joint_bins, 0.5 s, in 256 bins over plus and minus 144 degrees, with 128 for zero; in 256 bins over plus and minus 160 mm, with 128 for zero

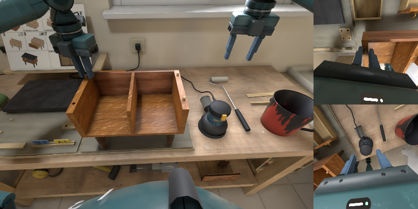R joints 103 22 -87 51 95 -103 30, 599 -194 313, 0 0 -100, 1 -100 0, 60. L joints 101 54 -88 93 98 -101 35, 482 295 276, -1 0 -100, -8 -100 0, 19. Torso joints 491. Base. Head 8 45. Camera 110 11 541, 70 10 -71, 14 -99 0

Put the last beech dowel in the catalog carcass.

128 128 128 128 128 128 128 139 130 127 129 126 129 125 127 45 128 128 128 128 128 128
